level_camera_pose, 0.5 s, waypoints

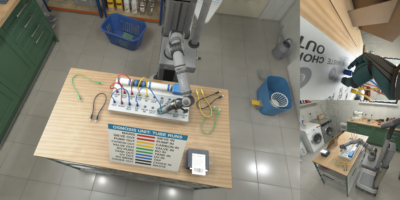R 97 1133 511, -37 79 49, -81 -1 -59, 18, tips 12 19 104, 13 61 105, 5 38 58. Base. Camera 1191, 2 89 45, 100 -2 0
R524783378463579549419499441018t500500500i500500500m500500500 B500500500

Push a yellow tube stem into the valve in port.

R532751373453584528458506409018t501500501m500499504
